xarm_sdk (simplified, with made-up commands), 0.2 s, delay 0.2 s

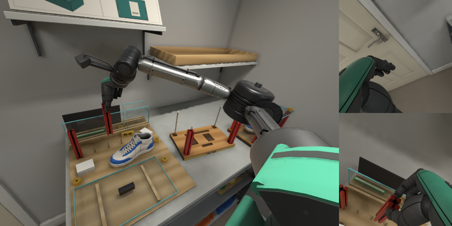R 603 -202 226, 8 23 -97, 98 -18 4, 6, tips 15 31 124, 16 60 125, 7 44 65, -9 40 58, -21 40 53. L 445 286 371, 0 0 -100, -100 0 0, 96, tips 15 12 123, 21 -106 124, 4 -106 125, -13 -107 122, -28 -104 102. Base. Head -42 26. Camera 128 -61 493, 61 -60 -52, -66 -75 9
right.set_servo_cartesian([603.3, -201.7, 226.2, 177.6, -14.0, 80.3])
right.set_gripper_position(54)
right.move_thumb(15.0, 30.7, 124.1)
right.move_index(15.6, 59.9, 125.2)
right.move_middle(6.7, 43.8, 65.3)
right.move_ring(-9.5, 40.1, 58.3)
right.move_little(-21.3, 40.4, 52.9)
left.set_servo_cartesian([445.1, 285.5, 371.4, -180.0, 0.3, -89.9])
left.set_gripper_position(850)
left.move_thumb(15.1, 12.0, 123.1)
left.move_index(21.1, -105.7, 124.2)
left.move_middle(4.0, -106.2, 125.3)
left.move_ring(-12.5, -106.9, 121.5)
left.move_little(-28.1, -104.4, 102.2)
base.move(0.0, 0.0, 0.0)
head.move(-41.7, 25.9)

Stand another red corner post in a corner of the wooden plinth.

right.set_servo_cartesian([556.5, -296.5, 258.9, 177.8, -14.1, 79.7])
right.set_gripper_position(0)
right.move_thumb(19.3, 65.4, 108.1)
right.move_index(22.8, 25.9, 107.2)
right.move_middle(6.7, 44.8, 63.3)
right.move_ring(-10.5, 41.1, 56.3)
right.move_little(-21.3, 41.4, 50.9)
left.set_servo_cartesian([444.6, 285.5, 370.6, -180.0, 0.3, -89.9])
